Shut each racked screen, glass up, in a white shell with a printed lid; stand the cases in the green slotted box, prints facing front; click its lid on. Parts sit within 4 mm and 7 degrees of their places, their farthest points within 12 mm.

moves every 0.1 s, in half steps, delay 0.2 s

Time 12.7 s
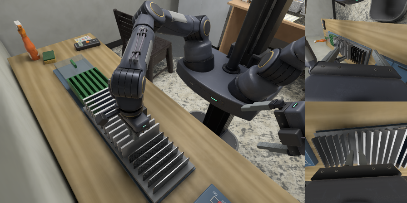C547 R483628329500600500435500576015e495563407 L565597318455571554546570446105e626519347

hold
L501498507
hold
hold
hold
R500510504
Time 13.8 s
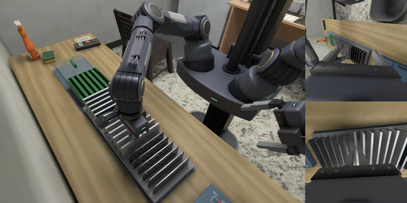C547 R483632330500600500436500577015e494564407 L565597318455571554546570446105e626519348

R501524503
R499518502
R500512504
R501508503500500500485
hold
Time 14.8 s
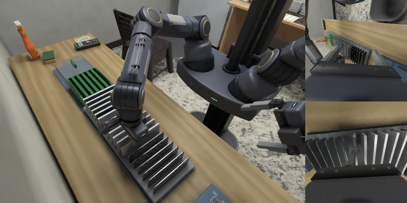C547 R483639330500600500436500577007e493567406 L565597318455571554546570446105e626519348

hold
R500496504
R500486504
R498470503
R498442503
R500418504e510478503
R502402504500502500500
R507406504500508500500
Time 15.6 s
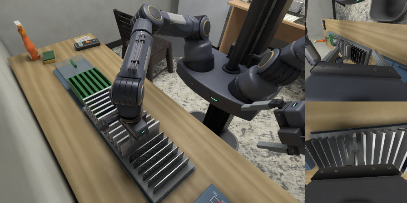C547 R483634330500600500436500577007e494564407 L565597318455571554546570446105e626519348

R518428508500530500500
R532458513500552500500
R542484519500570500500
R548496521500580500500
R550504521501584498500
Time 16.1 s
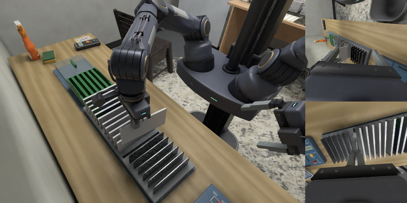C547 R486614331500600500452500588007e497556409 L565597318455571554546570446105e626519348

R548506521501584498500
R548506521501584498500
R550506521499588497500
R553506521500588496500
R553506521501586494500e511478513
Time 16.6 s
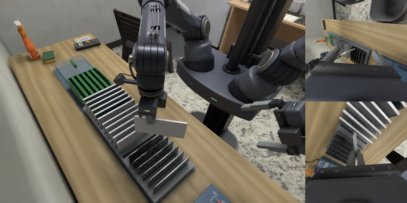C547 R498615336500600500523500597007e500547414 L565597318455571554546570446105e626519348

R551506520500584491500
R551504520501584489500
R554506522502586485500
R554504519500582484500
R554506519499584481500
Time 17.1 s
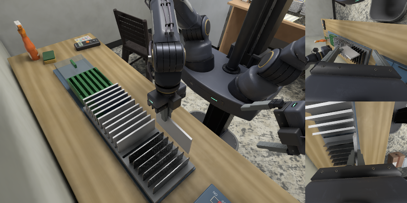C547 R512617340506600499584496553007e504540417 L565597318455571554546570446105e626519348

R553504516498582478500 L500500504
R550504517498582478500 L495506509
R550504517498582478500 L487516518
R551504515498580478500 L475532532
R551504515495578476500 L464548544
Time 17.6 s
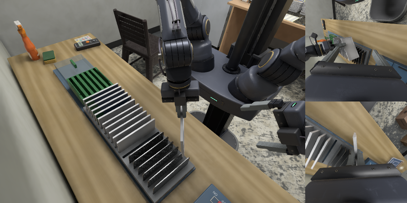C547 R525619344519598489596480482007e507533424 L565597319455571554546570446105e626519348

R556504516487566470500 L455562555
R557502514479548465500 L451566557
R553500512471528463500 L454564557
R550498510463512463500 L457558551
R537496507467502472500 L469540538499500502500
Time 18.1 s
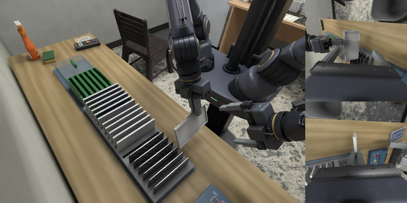C547 R539620348529590467562456435007e511526433 L555610329455571554546571446105e623521344

R527496506474500481500 L482526524
R517496503485500489500 L494510510
L500502504
R502498501498498499500
hold
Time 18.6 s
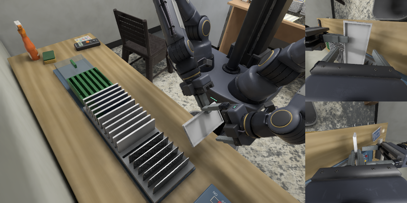C547 R548620349545571446545430445007e498532440 L548620338454571554545571446105e618523340

hold
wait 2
R502498504
L500498500
R502496504
hold
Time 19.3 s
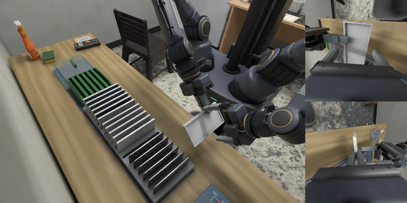C547 R548620349546571446545429446007e497533440 L548620338454571554545571446105e618523340

hold
hold
L493508512
L486516520
L483520522499500497500
L488516516
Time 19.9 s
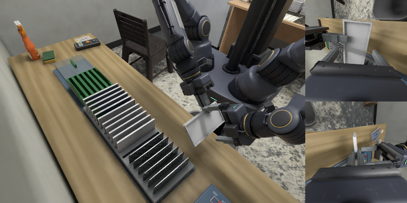C547 R548620349546571446545429446007e497533440 L547621338454571554545571446105e618523339

L493510512500500500500
L496504507500500500475
L499500502500500500500
hold
hold
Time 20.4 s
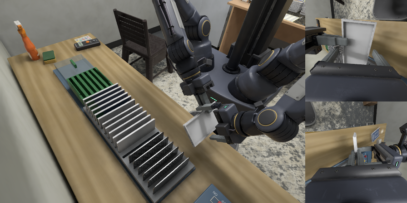C547 R548620349546571446545429446007e497533440 L544625341455571554546570446105e615524337

hold
hold
hold
hold
R501500503500500500513 L501498503500500500493
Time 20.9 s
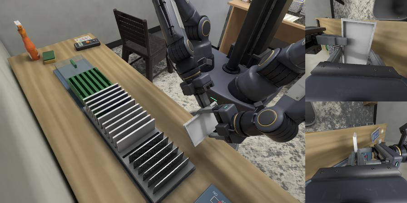C547 R548620349546571446545429446007e497533440 L544625341455571554546570446085e615524337

L501498503500500500504
hold
hold
hold
hold
